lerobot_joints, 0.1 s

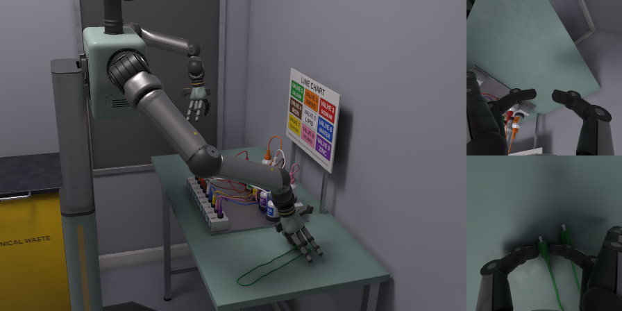R joints 35 44 -51 66 -46 -34 159, 599 -407 3, 31 -9 -95, 17 -97 15, 12, tips 0 -16 128, 23 100 131, 0 14 130, -23 102 129. L joints 88 76 -101 99 -66 2 -22, 493 440 218, 13 -15 -98, 72 70 -1, 22, tips 0 21 129, 23 -102 129, 0 -19 131, -23 -100 131. Torso joints 926. Base. Camera -143 -1787 993, 31 87 -39, 95 -32 3
{"right_j1.pos": 34.6, "right_j2.pos": 44.2, "right_j3.pos": -51.1, "right_j4.pos": 65.8, "right_j5.pos": -46.3, "right_j6.pos": -34.2, "right_j7.pos": 159.1, "right_grip.pos": 10, "right_thumb_x.pos": 0.0, "right_thumb_y.pos": -16.3, "right_thumb_z.pos": 128.1, "right_index_x.pos": 23.0, "right_index_y.pos": 100.2, "right_index_z.pos": 131.4, "right_middle_x.pos": 0.0, "right_middle_y.pos": 13.6, "right_middle_z.pos": 130.4, "right_ring_x.pos": -23.0, "right_ring_y.pos": 102.4, "right_ring_z.pos": 129.4, "left_j1.pos": 87.6, "left_j2.pos": 75.5, "left_j3.pos": -101.1, "left_j4.pos": 99.1, "left_j5.pos": -66.5, "left_j6.pos": 2.1, "left_j7.pos": -22.5, "left_grip.pos": 18, "left_thumb_x.pos": 0.0, "left_thumb_y.pos": 20.9, "left_thumb_z.pos": 129.3, "left_index_x.pos": 23.0, "left_index_y.pos": -102.4, "left_index_z.pos": 129.3, "left_middle_x.pos": 0.0, "left_middle_y.pos": -19.3, "left_middle_z.pos": 130.7, "left_ring_x.pos": -23.0, "left_ring_y.pos": -100.3, "left_ring_z.pos": 131.3, "t1.pos": 926.5, "forward.pos": 0.0, "left.pos": 0.0, "turn_left.pos": 0.0}

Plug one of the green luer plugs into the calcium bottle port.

{"right_j1.pos": 34.6, "right_j2.pos": 44.2, "right_j3.pos": -51.2, "right_j4.pos": 65.6, "right_j5.pos": -46.0, "right_j6.pos": -34.2, "right_j7.pos": 158.8, "right_grip.pos": 5, "right_thumb_x.pos": 0.0, "right_thumb_y.pos": -15.4, "right_thumb_z.pos": 128.1, "right_index_x.pos": 23.0, "right_index_y.pos": 103.1, "right_index_z.pos": 128.6, "right_middle_x.pos": 0.0, "right_middle_y.pos": 9.9, "right_middle_z.pos": 130.4, "right_ring_x.pos": -23.0, "right_ring_y.pos": 101.9, "right_ring_z.pos": 130.0, "left_j1.pos": 87.6, "left_j2.pos": 75.5, "left_j3.pos": -101.1, "left_j4.pos": 99.1, "left_j5.pos": -66.5, "left_j6.pos": 2.1, "left_j7.pos": -22.4, "left_grip.pos": 18, "left_thumb_x.pos": 0.0, "left_thumb_y.pos": 21.0, "left_thumb_z.pos": 129.2, "left_index_x.pos": 23.0, "left_index_y.pos": -102.1, "left_index_z.pos": 130.2, "left_middle_x.pos": 0.0, "left_middle_y.pos": -19.4, "left_middle_z.pos": 130.6, "left_ring_x.pos": -23.0, "left_ring_y.pos": -102.5, "left_ring_z.pos": 129.2, "t1.pos": 926.4, "forward.pos": 0.1, "left.pos": -0.1, "turn_left.pos": 0.0}
